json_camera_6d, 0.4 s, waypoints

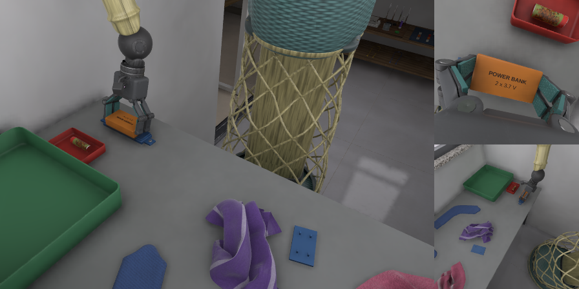R -258 -58 996, -21 88 43, -84 -39 38, 107. Camera 626, 6 -77 -63
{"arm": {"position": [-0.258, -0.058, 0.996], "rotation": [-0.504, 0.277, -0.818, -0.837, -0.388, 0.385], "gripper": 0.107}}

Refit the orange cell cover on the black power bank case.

{"arm": {"position": [-0.258, -0.058, 0.995], "rotation": [-0.501, 0.282, -0.818, -0.842, -0.375, 0.386], "gripper": 0.112}}
